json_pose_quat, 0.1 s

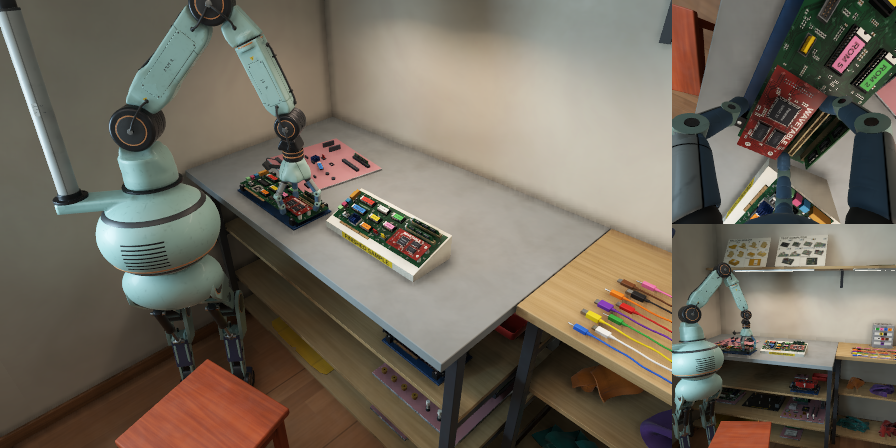R -38 -398 46, -1 2 -100, 58 -82 -3, 91, tips 0 -53 147, 46 25 147, -48 28 147. Base. Camera -1304 -469 805, 83 -2 -55, -7 -100 -6
{"arm": {"position": [-0.038, -0.398, 0.046], "rotation": [0.013, -0.953, -0.304, 0.003], "gripper": 0.091, "thumb": [0.000, -0.053, 0.147], "index": [0.046, 0.025, 0.147], "middle": [-0.048, 0.028, 0.147]}, "base": [0.000, 0.000, 0.000]}

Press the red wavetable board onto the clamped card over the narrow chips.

{"arm": {"position": [-0.037, -0.399, 0.050], "rotation": [0.013, -0.953, -0.303, 0.004], "gripper": 0.095, "index": [0.049, 0.032, 0.147], "middle": [-0.047, 0.029, 0.147]}}
